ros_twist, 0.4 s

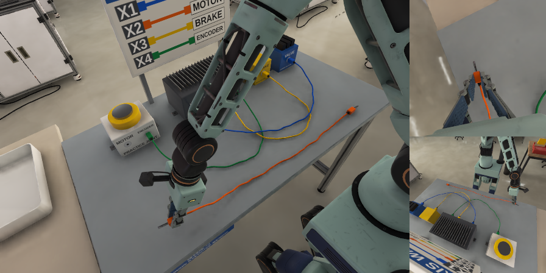R 320 381 66, 5 34 -94, 99 -16 0, 17. Base. Camera 59 392 651, 58 -30 -76, -56 -83 -9

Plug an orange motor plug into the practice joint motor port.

twist: {linear: {x: 0.174, y: 0.013, z: 0.030}, angular: {x: -0.01, y: 0.00, z: -1.01}}
gripper: {position: 0.000}
cmd_vel: {linear: {x: 0.000, y: 0.000}, angular: {z: 0.000}}
